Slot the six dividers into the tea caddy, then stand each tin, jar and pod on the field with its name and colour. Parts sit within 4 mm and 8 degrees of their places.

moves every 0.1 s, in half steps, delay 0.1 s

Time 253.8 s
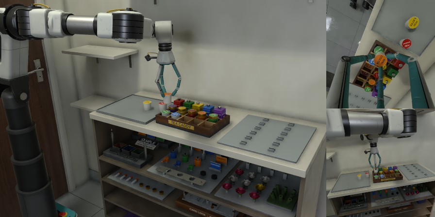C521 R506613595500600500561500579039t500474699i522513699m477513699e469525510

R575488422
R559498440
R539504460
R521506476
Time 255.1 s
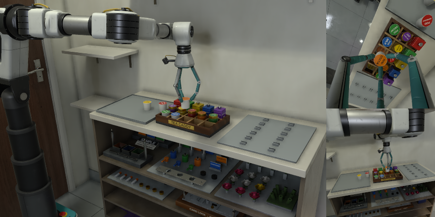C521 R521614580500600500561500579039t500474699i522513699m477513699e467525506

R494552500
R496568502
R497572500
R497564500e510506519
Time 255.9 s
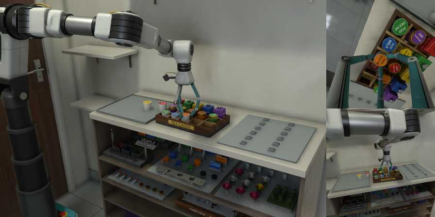C521 R521634580500600499561500579039t500474699i522513699m477513699e469528511

R496508499
hold
hold
hold
Rt500501500i498499500m502499500
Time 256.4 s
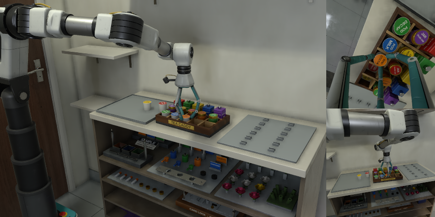C521 R521635580500600500561500579042t500472699i523513700m476514700e469528511

Rt500501500i500500501m500500501
Rt500499500i501500500m499501500
Rt500498500i501501500m499501500
Rt500497500i502501499m498501499
hold
Ri503502500m498501500
Rt500499500
R497488497
R497474497
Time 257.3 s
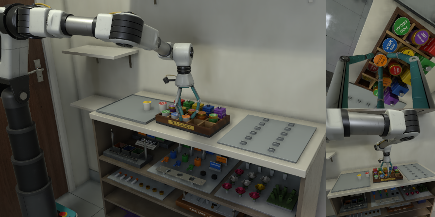C521 R521635580500600500561500579048t500469699i526515700m474515699e469528511

R493458505
R488444516
R475442540t500498500i502501500m498501500
R461450570
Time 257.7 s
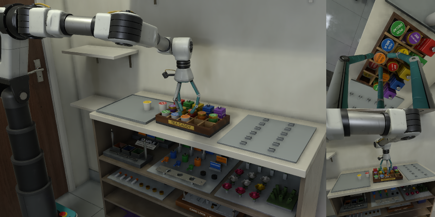C521 R520627583500600500561500579049t500469699i527515700m473515699e469527510

R449460596
R441470611e523500564
R436474617e522500571
R434476618e521498575
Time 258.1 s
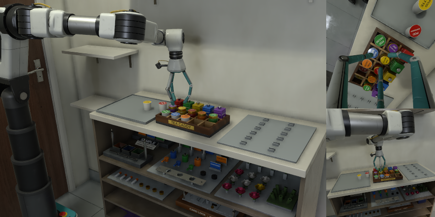C521 R511621601501600500561500579052t500467699i528516700m472516699e473527520

R436480617e519500581
R437482615e516500584
R442490607
R450506589
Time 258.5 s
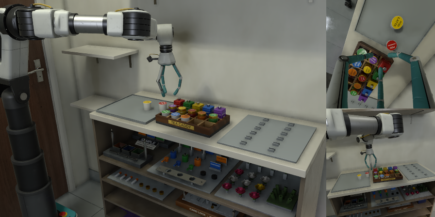C521 R500619622500600499561500579052t500467699i528516700m472516699e476527535

R464526562
R479548532
R491554510503502500500
R496548502
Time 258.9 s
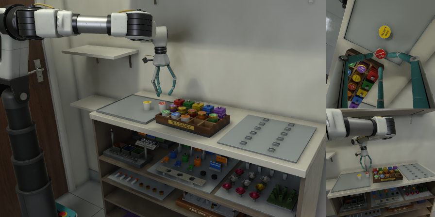C521 R495626630500600499562500579052t500467699i528516700m472516699e476530543

R499532499
R499518499
R497508500
hold
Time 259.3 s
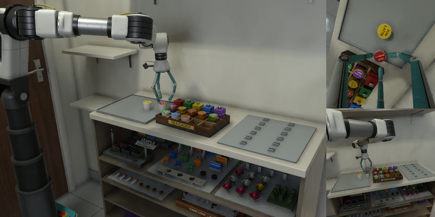C521 R496631630500600500562500579052t500467699i528516700m472516699e476532544

hold
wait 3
R494508495
R493520493
R493526493
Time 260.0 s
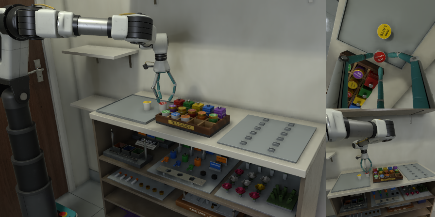C521 R495632630500600500562500579052t500467699i528516700m472516699e476532543

R496522496t500502500i497498500m502499500
R497514500t500504500i496497500m504498500
R497506500t500504500i496497500
Rt500504500i495498500m504498500
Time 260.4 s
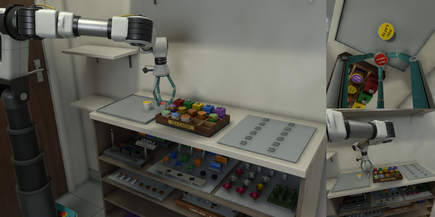C521 R495636630500600500562500578046t500470699i525514700m474515699e476534544

Rt500504500i496498500m504498500
R496498499t500504500m504498500
Ri496497499m504498499
Rt500502499i495497498m504497498
R497496500
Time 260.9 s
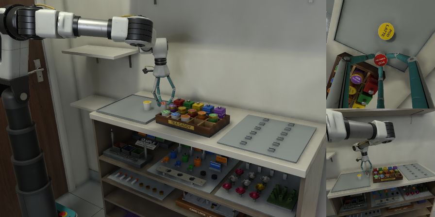C521 R495636630500600500562499579040t500474700i522513700m477514700e476534544

R497484500
R497466500i496498499m504498499e501484496
R496438499e502472491
R497416497
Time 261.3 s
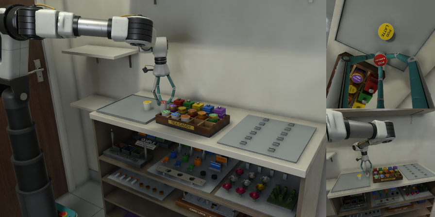C521 R495632630500600500562499579039t500473699i522513699m477513699e476531543

R500410494497500500500
R505416488
R521434465
R538450437
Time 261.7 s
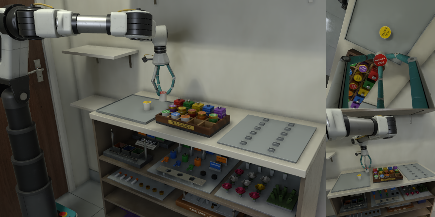C521 R496618629500600500562500579039t500473699i522513699m477513699e476527539

R554468409500500500500
R565478394
R569486387
R572488387
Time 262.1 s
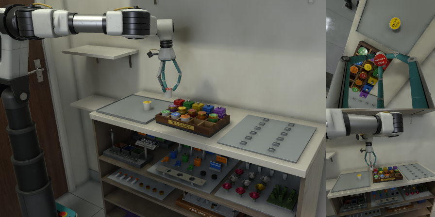C521 R506613613500600500562500579039t500473699i522513699m477513699e474526525

R570490386
R570490386
R570490386
R569490390
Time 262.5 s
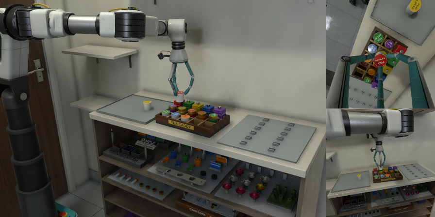C521 R519612592500600500562500579039t500473699i522513699m477513699e470525513

R561494402
R549500418
R534504441t500503499i497497499m504499499
R522508461
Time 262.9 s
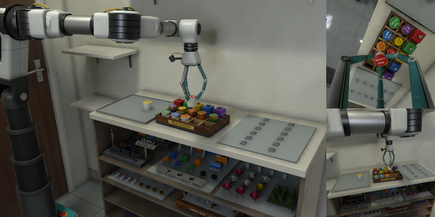C521 R531612574500600500562500579039t500473699i522512699m477513699e468525507

R510508480
R502508491
hold
hold
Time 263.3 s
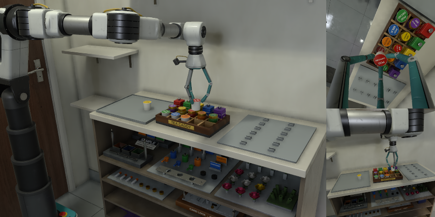C521 R533614571500600500562500579039t500473699i523512699m478513699e468525507

hold
R496496499500498500500
hold
Ri496498499m503498500
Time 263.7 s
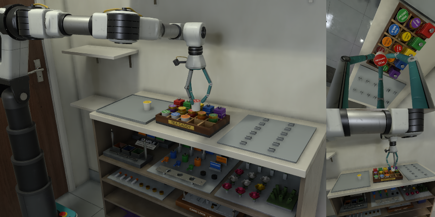C521 R532614571500600499561500579039t500473699i523512699m478513699e468525507

hold
hold
R494510500
R494526500
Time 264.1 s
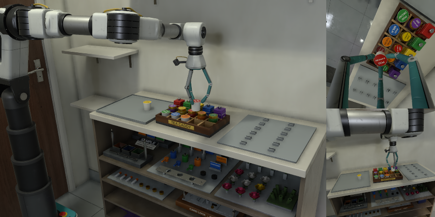C521 R532614571500600500561500579040t500473699i522513699m477513700e468525507

R494552500
R496568502
R497572500501500499500
R496564499e510508519
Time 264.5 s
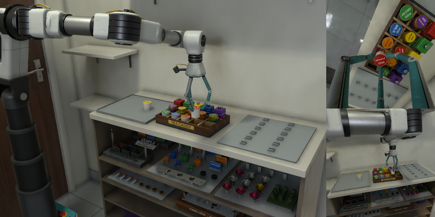C521 R532626572500600499561500579040t500473699i522513699m477513700e469527509

R496550499e508506518
R497540500e508502518
R497528500e505504515
R496516499
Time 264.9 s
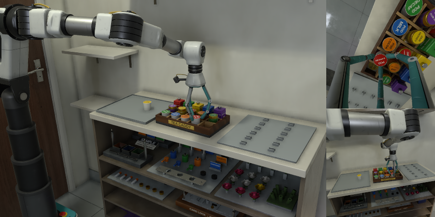C521 R532634572500600500561500579040t500473699i522513699m477513700e470527511

R496506499
hold
hold
hold
Rt500501500i498499500m502499500
